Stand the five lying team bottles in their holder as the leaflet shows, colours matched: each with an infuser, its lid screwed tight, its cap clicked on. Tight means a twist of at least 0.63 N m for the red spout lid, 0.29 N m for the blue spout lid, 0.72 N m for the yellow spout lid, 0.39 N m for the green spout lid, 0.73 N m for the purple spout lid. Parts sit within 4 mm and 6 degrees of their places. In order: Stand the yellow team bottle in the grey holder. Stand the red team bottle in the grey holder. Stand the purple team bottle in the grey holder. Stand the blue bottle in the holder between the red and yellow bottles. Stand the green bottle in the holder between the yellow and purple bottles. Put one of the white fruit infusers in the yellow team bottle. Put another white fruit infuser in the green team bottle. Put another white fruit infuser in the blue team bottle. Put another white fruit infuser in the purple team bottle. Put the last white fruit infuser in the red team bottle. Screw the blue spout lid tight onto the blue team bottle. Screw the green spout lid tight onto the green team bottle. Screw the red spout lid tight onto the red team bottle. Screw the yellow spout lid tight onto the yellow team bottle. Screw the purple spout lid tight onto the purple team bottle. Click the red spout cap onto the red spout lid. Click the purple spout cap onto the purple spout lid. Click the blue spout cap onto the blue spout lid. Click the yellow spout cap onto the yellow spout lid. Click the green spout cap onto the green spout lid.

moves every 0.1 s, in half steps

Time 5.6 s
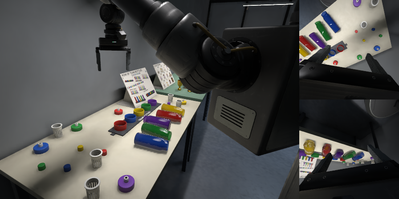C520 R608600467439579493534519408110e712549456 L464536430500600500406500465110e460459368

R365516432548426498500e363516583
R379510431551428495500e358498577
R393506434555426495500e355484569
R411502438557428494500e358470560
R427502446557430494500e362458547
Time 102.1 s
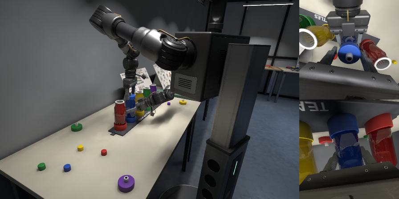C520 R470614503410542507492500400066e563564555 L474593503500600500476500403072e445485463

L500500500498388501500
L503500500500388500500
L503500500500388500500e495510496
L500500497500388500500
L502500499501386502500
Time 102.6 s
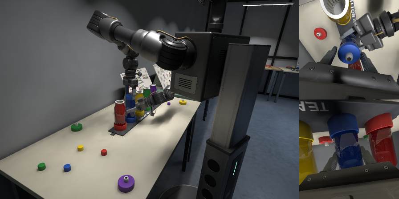C520 R470614503410542507492500400066e563564555 L474593503500600500567500426072e443490462

L502500499500388500500
L502500499500388500500e496510498
L500500500500388500500
L500500500498390501500
L500500500498398501500
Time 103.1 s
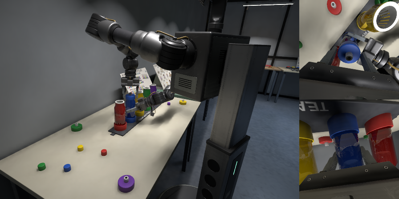C520 R470614503410542507492500400066e563564555 L474593502500600500599500513072e441493461

L503500500500414500472
L503500500500448500500e500502500
L501500502500486500500
L501500502500530500500
L500500500500564500500
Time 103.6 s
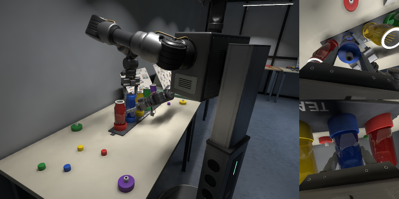C520 R470614503410542507492500400066e563564555 L474593503500600499590500544062e441494461

L500500500500588500500
L500500500502602499500e508486504
L500500500502608499500
L501500502502610499500
L501500502500608500500
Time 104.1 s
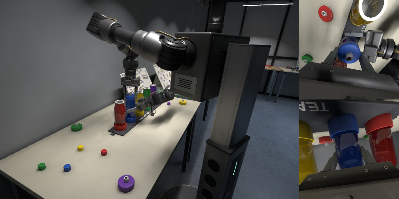C520 R470614503410542507492500400066e563564555 L474593502500600499592500461062e442491462

L501500502502606499500
L501500502502598499500e504488502
L501500502502584499500
L503500500500564497500
L503500500500544497500
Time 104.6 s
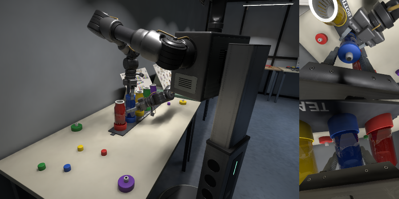C520 R470614503410542507492500400066e563563555 L474593503499600500539500408062e444489463

L503500500500532497500
L503500500502530499500
L503500500502530499500
L501500502500530497500
L501500502499530498500
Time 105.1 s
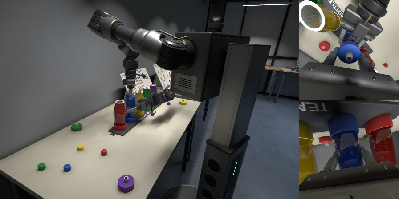C520 R470614503410542507492500400066e563564555 L474593503499600500513500401062e444488463

L503500500499530498500
L503500500502532499500
R500500500500500500500 L500500500500498500500
hold
hold
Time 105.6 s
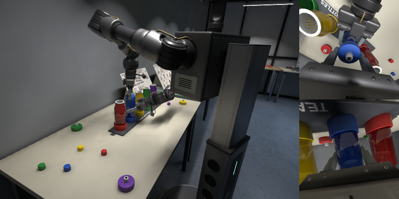C520 R470614503410542507492499400065e564564555 L474593503499600499501499400062e444488463

hold
hold
R501500502500504500519 L500500500500496500517
hold
hold
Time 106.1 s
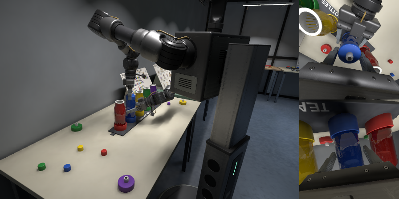C520 R470614503410543507492499400084e564564555 L474593503499600499503499400071e444488463

hold
L500498500
R513494498 L500476500500498500500
R530484498 L497448500
R562470497 L471444491501484502500
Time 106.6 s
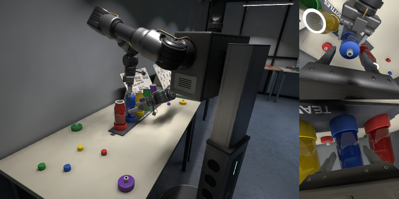C520 R474612503410543508491499400084e564563556 L473587503499600500505500400079e444485462

R591458496501500502500e536514523 L436462482501464502500
R608466514e578552523 L403490474500448500500
R613482534e622580523 L383512468500438500500
R606492562e633558535 L383528463500434500500e456548428
R600498578 L386540458500432500500
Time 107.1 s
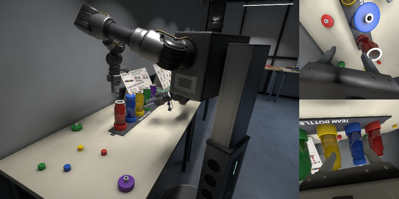C520 R501606510410543508491500400084e585573563 L448587496500600499551500414079e436487446

R585500594e627482567 L390552453500432500500
R567500607e616448576 L393560451501434502500
R543500619e602424577 L398566450501434502500e473570445
R525500625e586412569 L398568450501432502500
R507500623 L397570449501432502500
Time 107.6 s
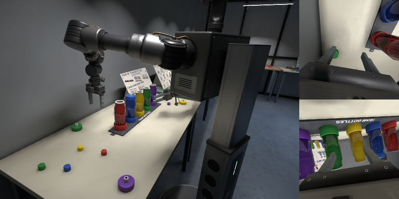C520 R514606538410542508491500400084e612560580 L421603484500600500590500457079e428503432

R496500611 L397568449501434502500
R493500586 L398566447500434500500
R495500558 L399564452501434502500
R497500530 L418560461501446502500
L444554476501464502500
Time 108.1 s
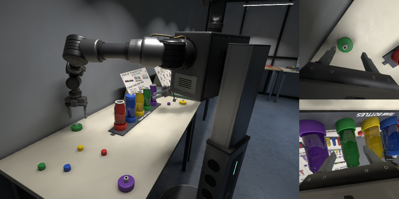C520 R512606554410542508491500400084e618548587 L398619472501600500600499508079e427516428

L470536489500482503500
L489516498
hold
hold
hold
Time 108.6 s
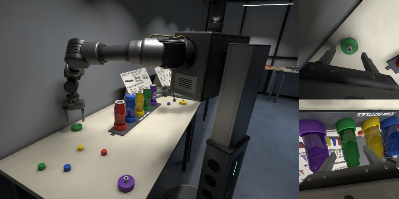C520 R512606554410542508491500400084e618548587 L395622471499600500599501513079e428520430

R500500500 L501514502
L501530502
L501546502
L501550502502502499500
L501548502
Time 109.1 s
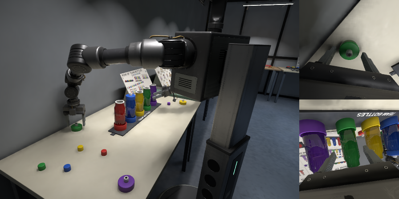C520 R512606554410542508491500400084e618548587 L396631472500600500599500512079e428525432

L501536502500502500466
L500520500
hold
hold
hold
hold
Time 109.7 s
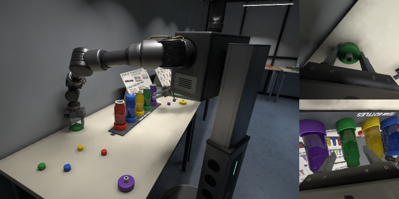C520 R512606554410542508491500400084e618548587 L396635472500600500599500512062e429529434

R496502501 L501494502500498500500
R471512501e467500499 L507464507500492500500
R445524502 L519434516500480500500
R434530503 L548424539500448500500
R436530504 L577432563499418498500
